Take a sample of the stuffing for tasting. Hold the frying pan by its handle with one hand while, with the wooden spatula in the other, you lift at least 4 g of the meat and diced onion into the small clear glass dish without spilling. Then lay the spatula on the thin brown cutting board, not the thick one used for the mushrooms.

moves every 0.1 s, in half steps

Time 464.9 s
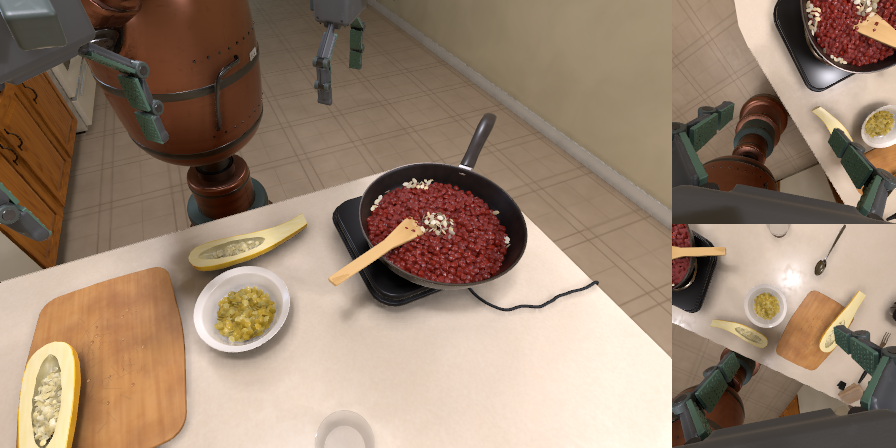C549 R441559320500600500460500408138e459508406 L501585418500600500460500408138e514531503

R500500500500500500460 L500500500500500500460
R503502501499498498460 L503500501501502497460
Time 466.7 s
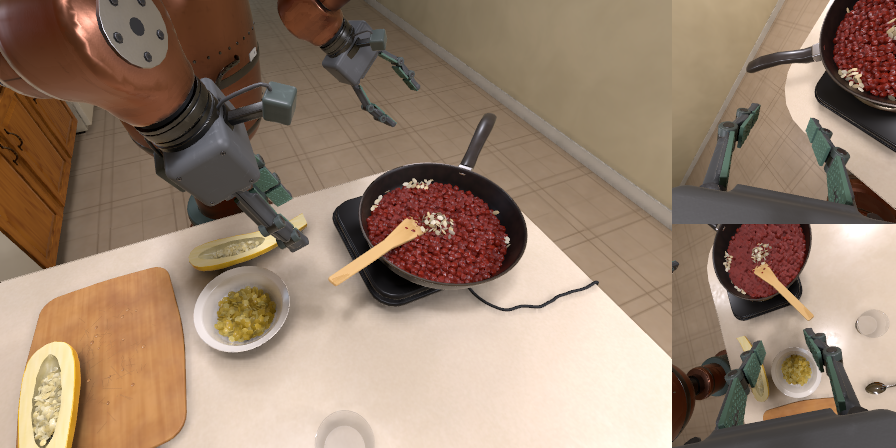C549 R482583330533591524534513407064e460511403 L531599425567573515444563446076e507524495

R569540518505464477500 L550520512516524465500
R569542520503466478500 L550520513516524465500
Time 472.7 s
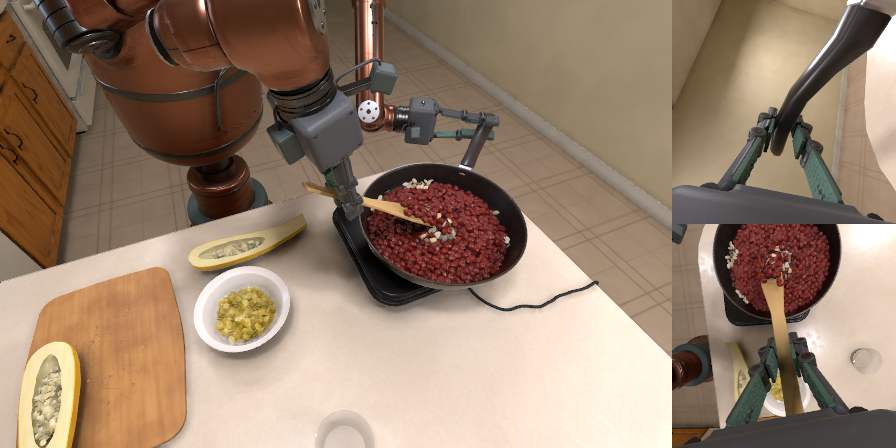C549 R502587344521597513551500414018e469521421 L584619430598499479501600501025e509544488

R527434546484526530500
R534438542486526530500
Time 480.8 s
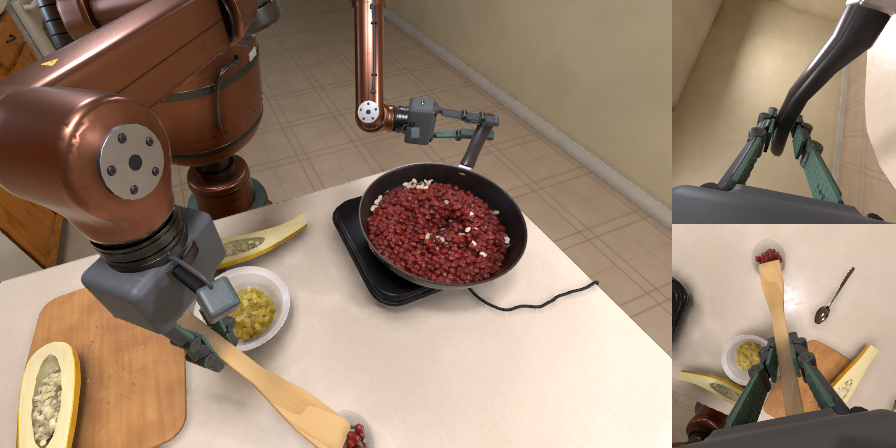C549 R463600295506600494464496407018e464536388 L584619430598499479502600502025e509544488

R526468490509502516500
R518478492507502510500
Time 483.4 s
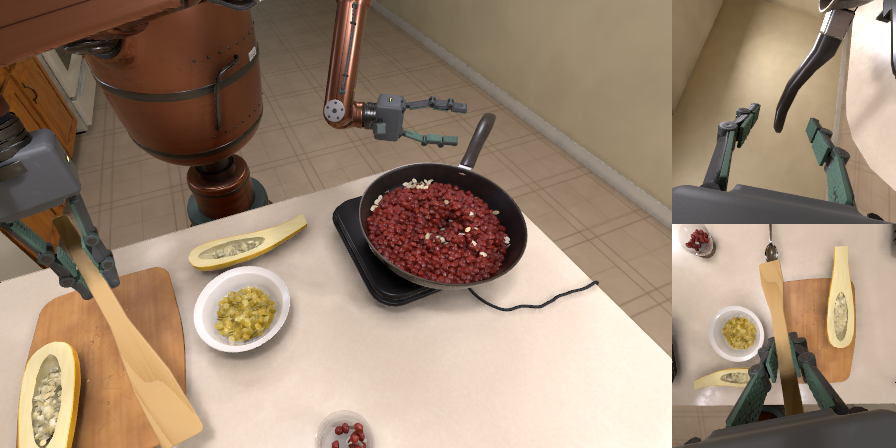C549 R418597317509598483416498445018e467529399 L566619433598500479501600501077e506540485

R416554539491530492500e498516482
R433562534492524494500
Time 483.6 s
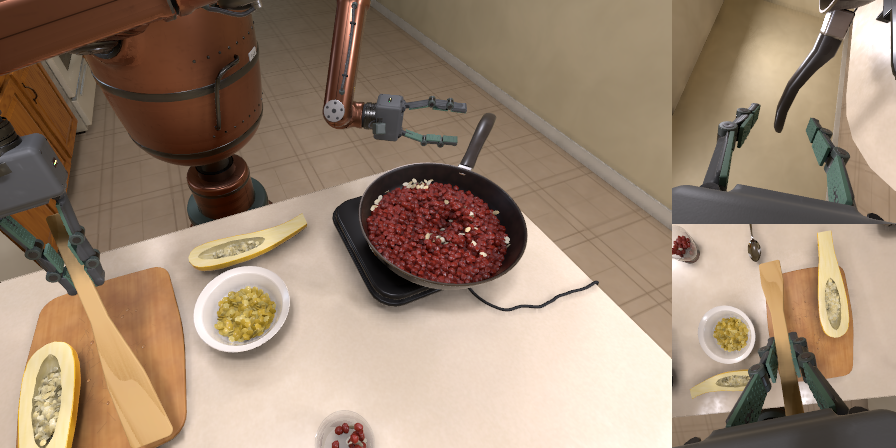C549 R410601320510597479411499454018e467530397 L566619433598499479501600501077e506540485

R450572526492516496500
R463572522495512497500
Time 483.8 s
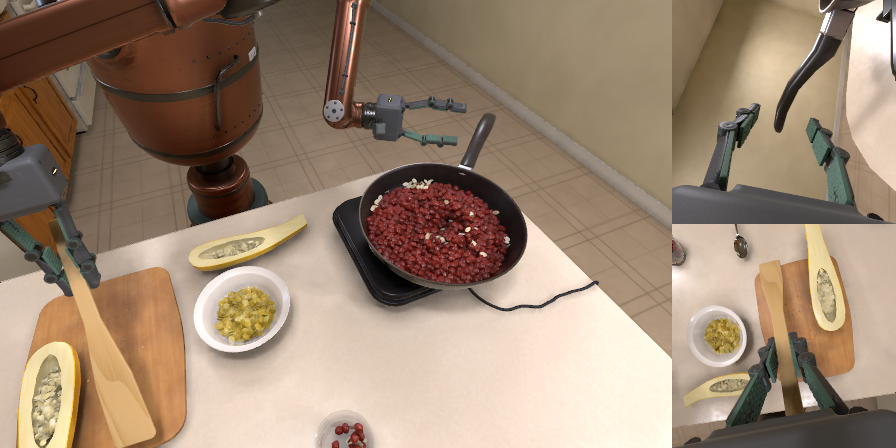C549 R406606322510597477409500459018e467533395 L566619433598499479501600501077e506540485

R476558518
R483542514500504500500e494496489
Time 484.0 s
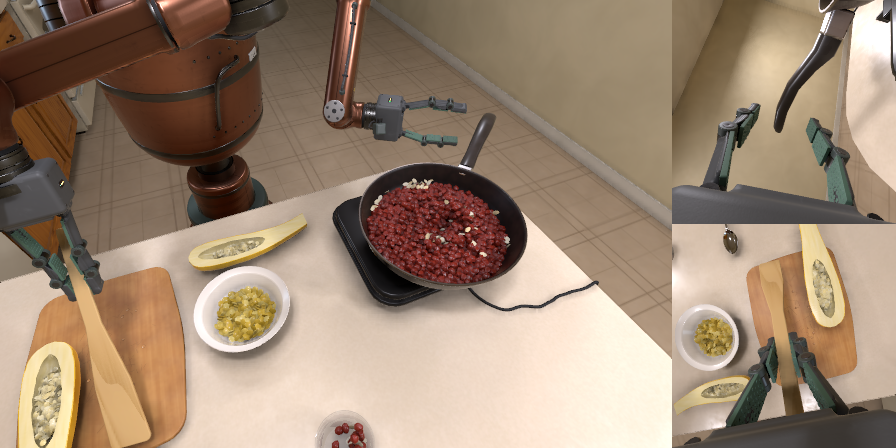C549 R402614325510596475407500462018e467537393 L566619433598500479501600501077e506540485

R487532512503502501500e474428491
R487528511e437348486
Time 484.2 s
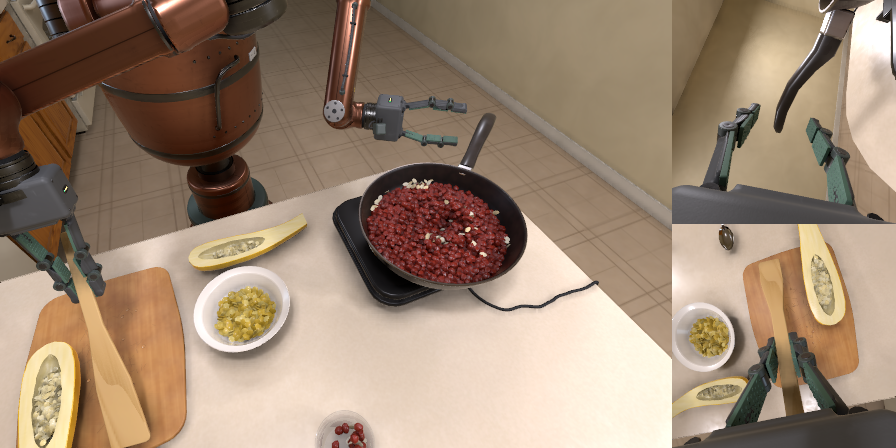C549 R401617326511596474407500462018e466533392 L566619433598500479501600501077e506540485

R487530512506502505500e390292483
R492544521510502505500e391334474
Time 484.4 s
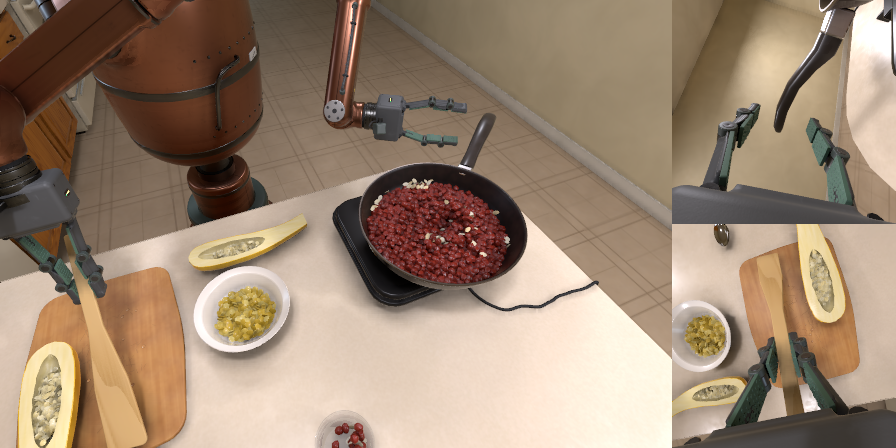C549 R400619326511596474407500463018e458516391 L566619434598499479501600501077e506540485

R491562532518500509500e433426467
R490578535522500510500e480510458
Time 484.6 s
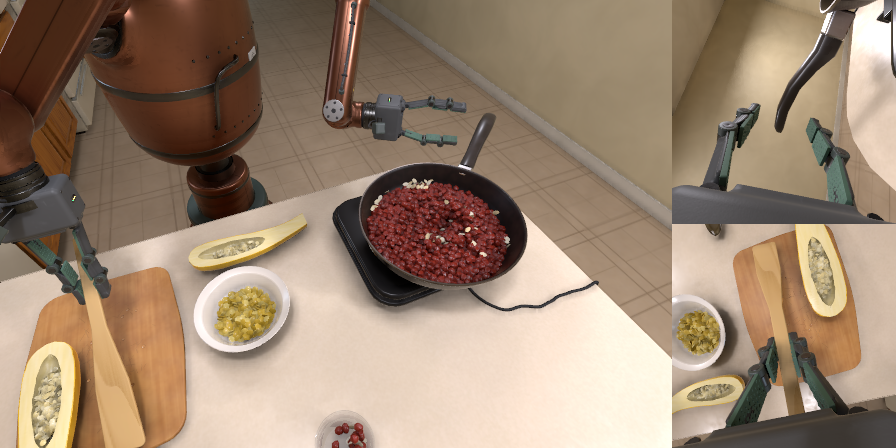C549 R399622328509597476407500464018e450506388 L566619434598499479501600501077e506540485

R491584532526498511500
R489582526524500509500
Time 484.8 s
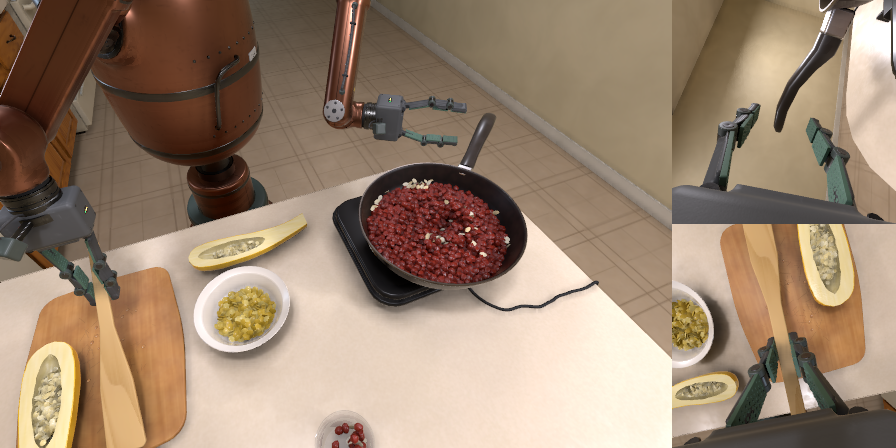C549 R398630331506598482407500464018e450509384 L566619434598500479501600501077e506540485

R488574523521500508500
R490564520519500507500
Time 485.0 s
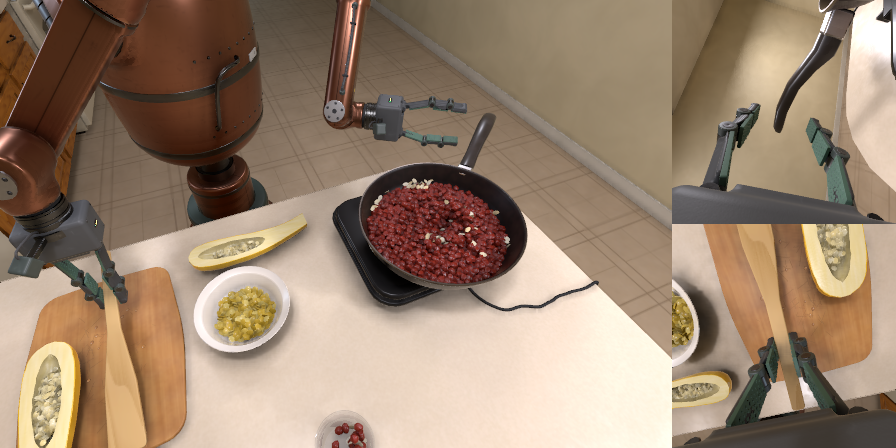C549 R398637333504599489407500463018e450514380 L566619433598500479501600501077e506540485

R495556516517500507500
R496548514514500506500
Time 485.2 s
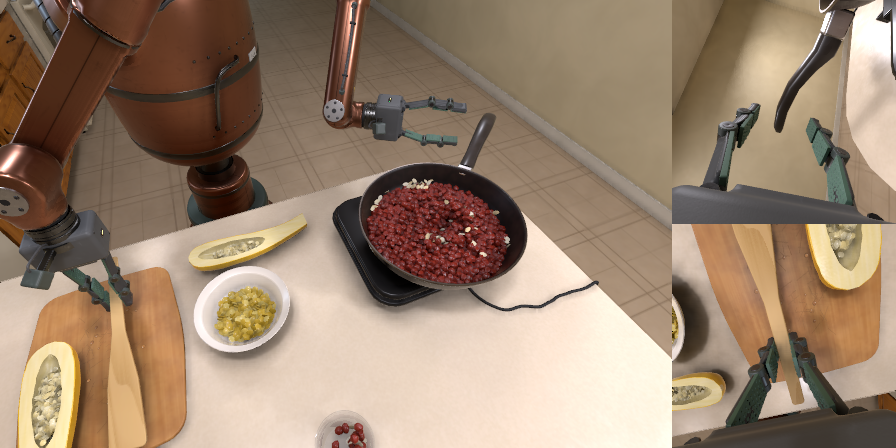C549 R397643335502600494407500463018e451518377 L566619433598500479501600501077e506540485

R495540512512500505500
R497530509509498503500
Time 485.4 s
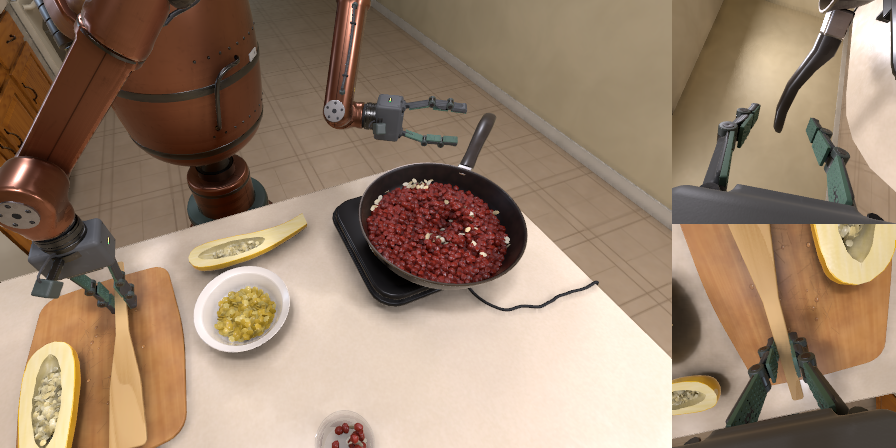C549 R396648336500600499407500464018e451521375 L566619433598500479501600501077e506540485

R497520505
R499512504
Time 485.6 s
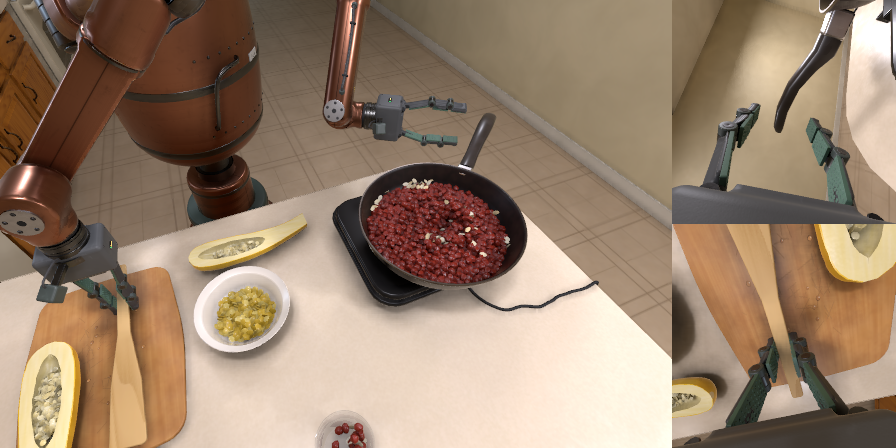C549 R396650337500600500407500463018e451523374 L566619433598500479501600501077e506540485

hold
R501502502503500501500
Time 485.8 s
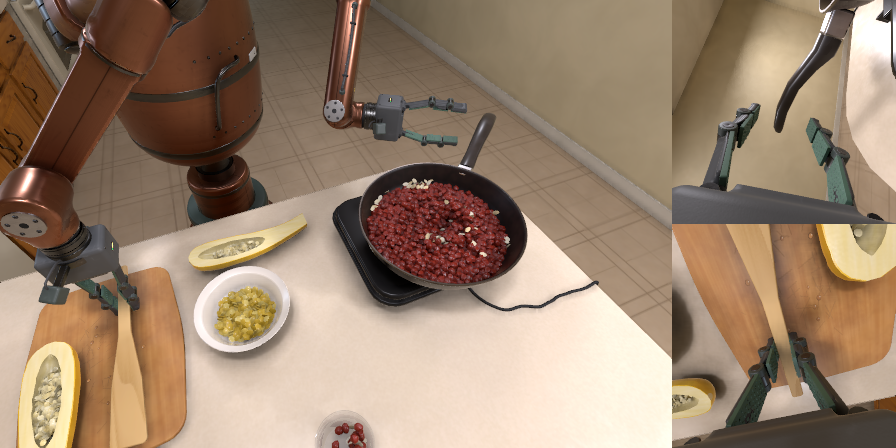C549 R396650337500600500407500463018e451524374 L566619433598500479501600501077e506540485

L498500501
hold
R501500502500500500534
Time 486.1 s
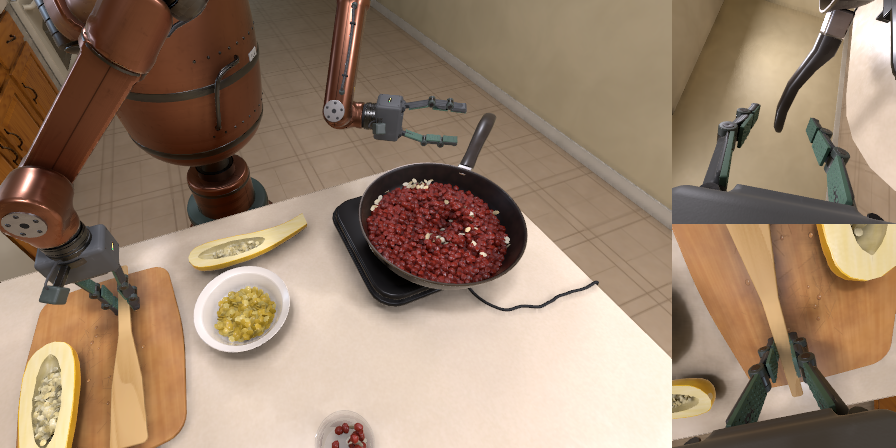C549 R396650337500600500407500463018e451524374 L566619433598499479501600501077e506540485

hold
hold
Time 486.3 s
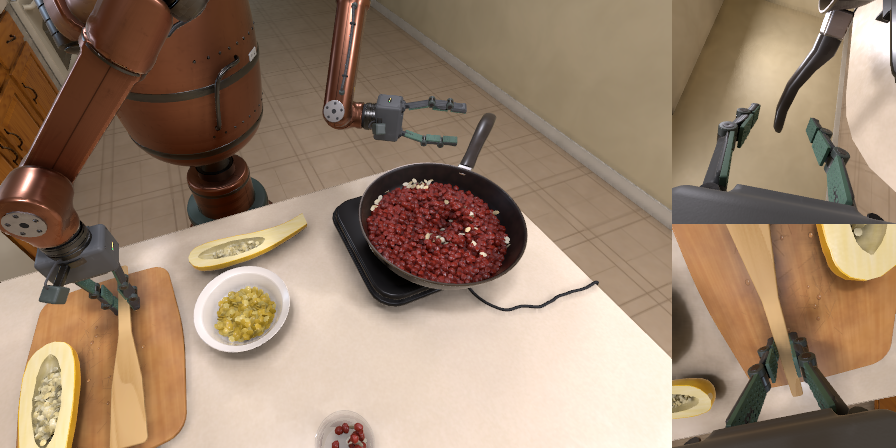C549 R396650337500600500407500463019e451524374 L566619433598499479501600501077e506540485

hold
R500502500
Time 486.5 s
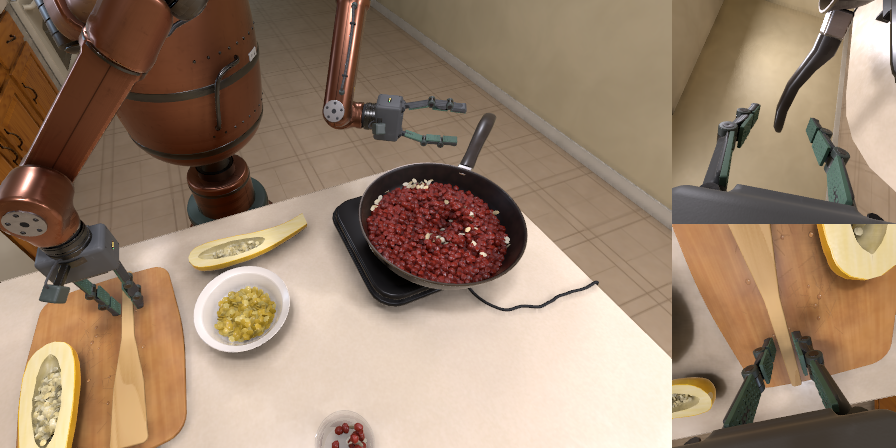C549 R396650337500600500407500463036e451524374 L566619434598499479501600501077e506540485

hold
hold
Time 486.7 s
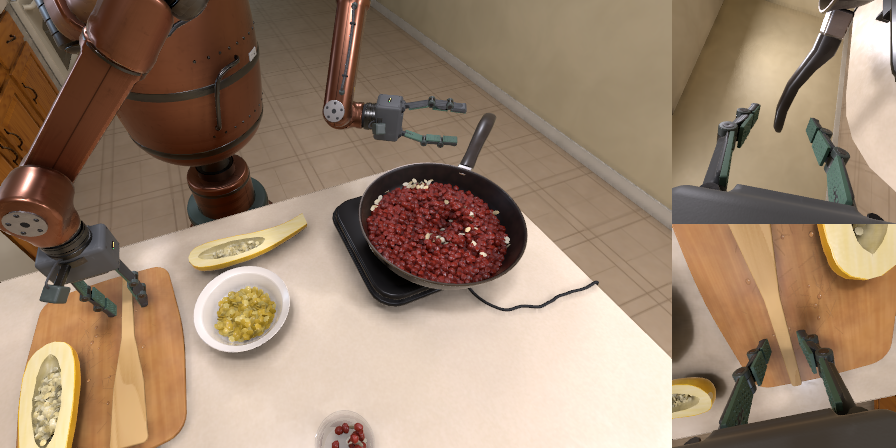C549 R396650337500600500407500463051e451524374 L566619433598500479501600501077e506540485

hold
hold
R499498498
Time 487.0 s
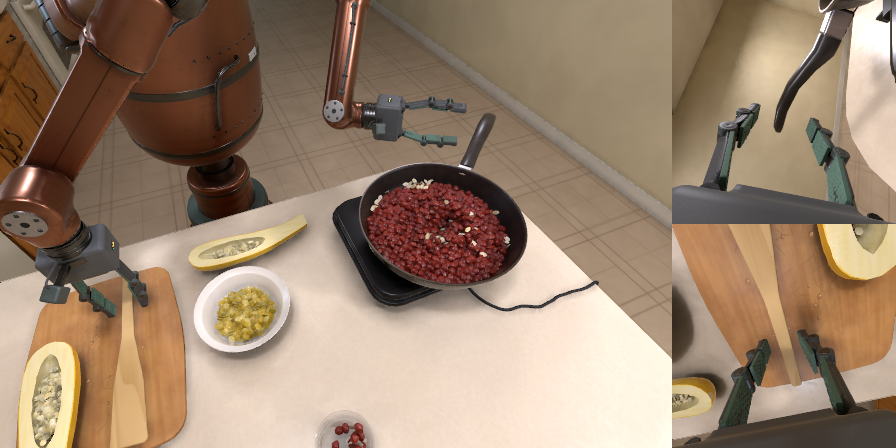C549 R396650337500600500407500463051e451524374 L566619433598499479501600501077e506540485

R499492498e494488500
R500476500
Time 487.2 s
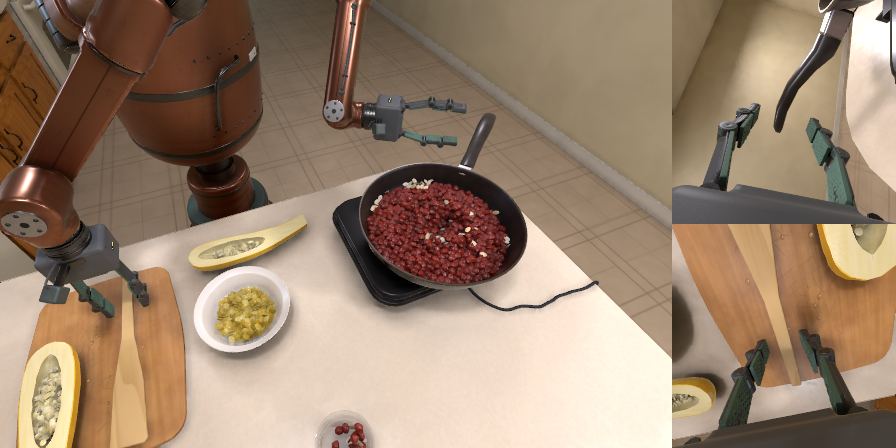C549 R396650337499600500407500463052e451523374 L566619433598500479501600501077e506540485

R500454500
R499426503
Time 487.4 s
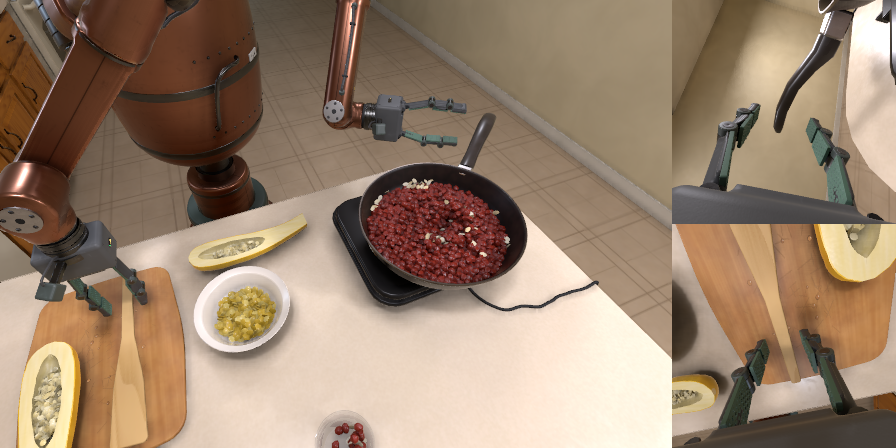C549 R396647337500600501407500463052e450520376 L566619433598499479501600501077e506540485

R500406500
R500400500
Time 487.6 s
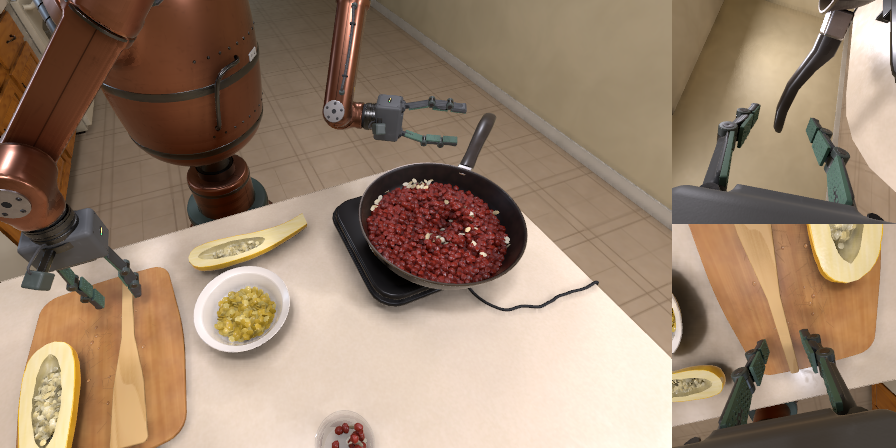C549 R396639337500600500407500463052e450514380 L566619433598499479501600501077e506540485

R498406501
R499426503e493456538
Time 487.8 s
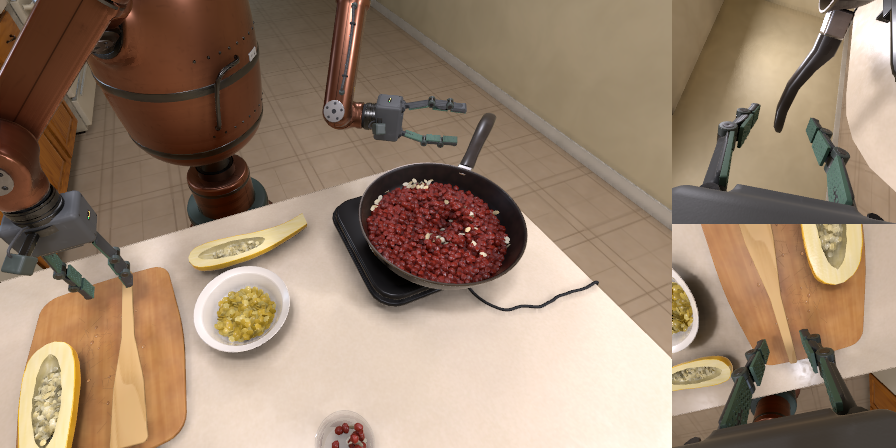C549 R396630337500600500407500463052e449509384 L566619433598499479501600501077e506540485

R498448501
R500472500
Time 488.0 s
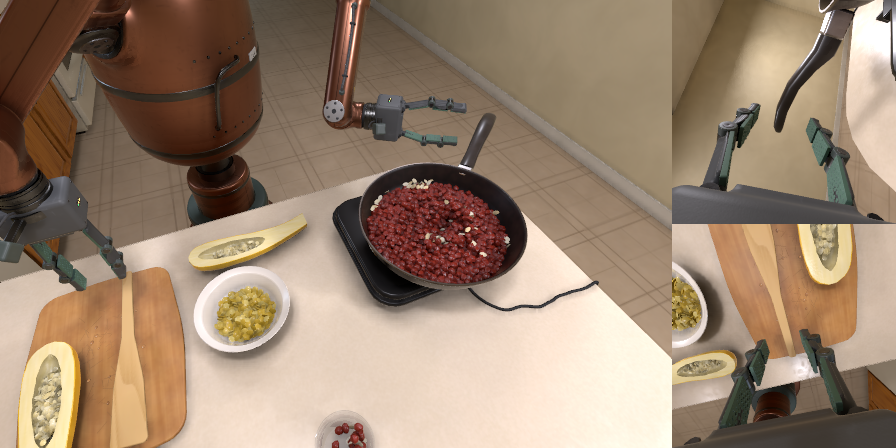C549 R396626337500600500407500463052e449505387 L566619433598499479501600501077e506540485

hold
hold
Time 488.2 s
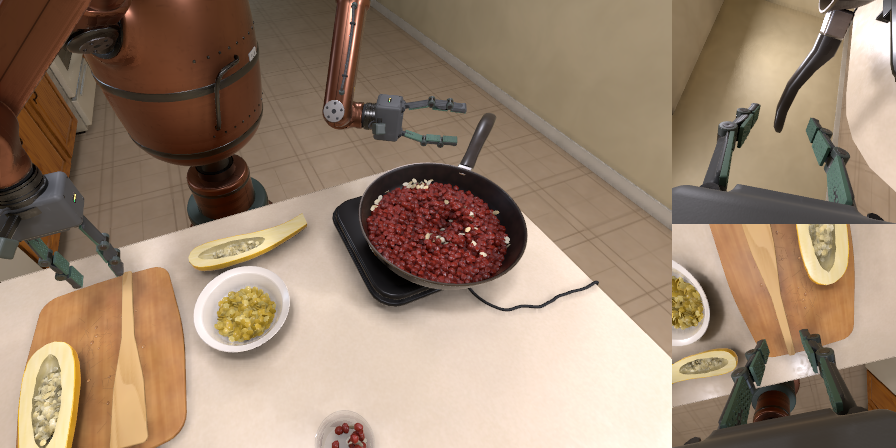C549 R396623337499600500407500463052e449505388 L566619433598499479501600501077e506540485

hold
hold
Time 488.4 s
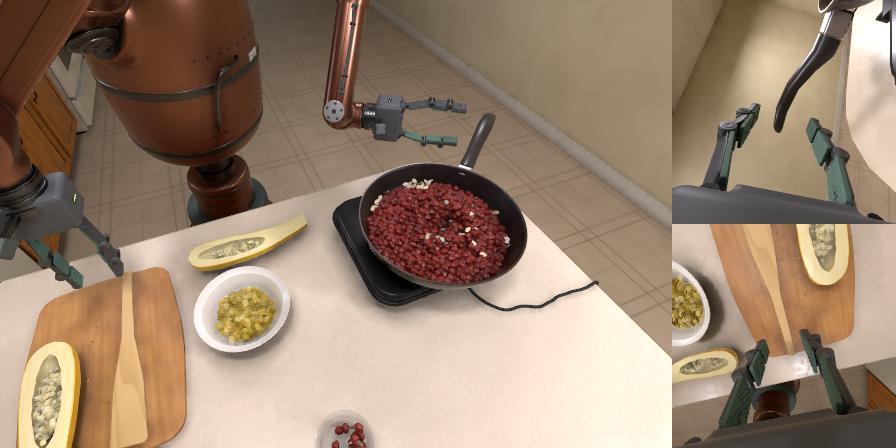C549 R396623337499600500407500463052e449505388 L566619433598500479501600501077e506540485

hold
hold
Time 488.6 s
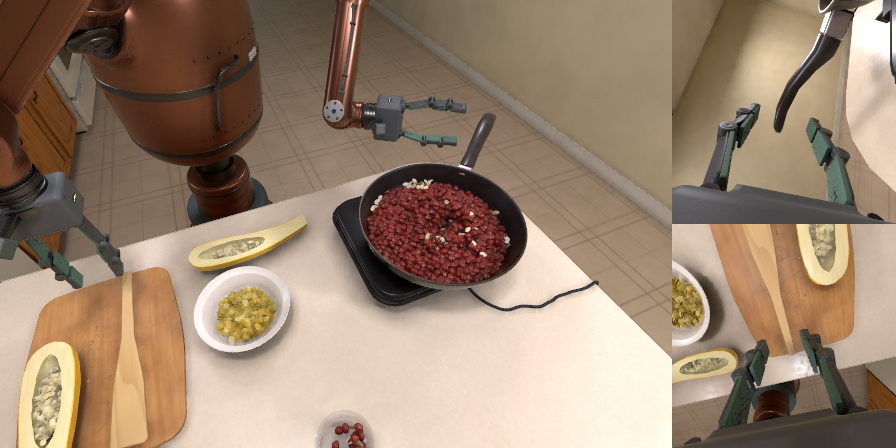C549 R396623337499600500407500463052e449505388 L566619433598499479501600501077e506540485

hold
hold
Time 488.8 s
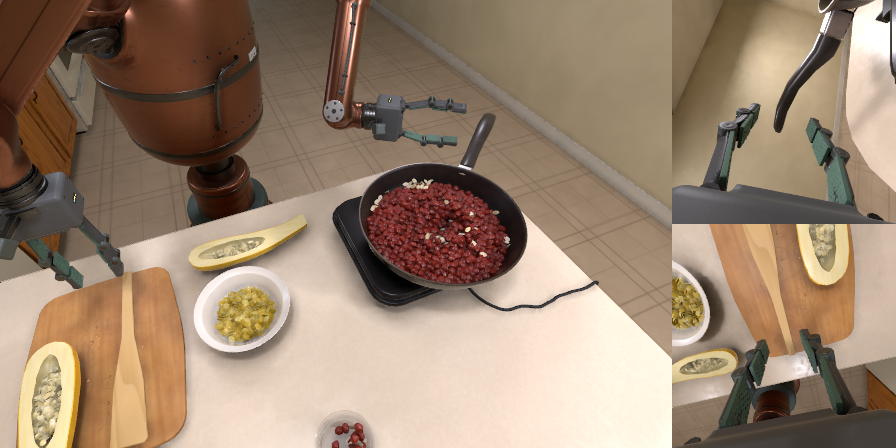C549 R396623337499600500407500463052e449505388 L566619433598500479501600501077e506540485

hold
hold
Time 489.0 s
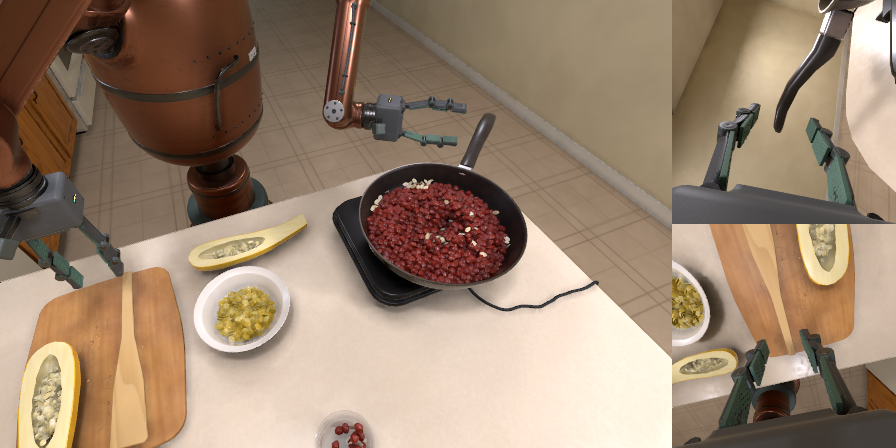C549 R396623337499600500407500463052e449505388 L566619433598500479501600501077e506540485

done
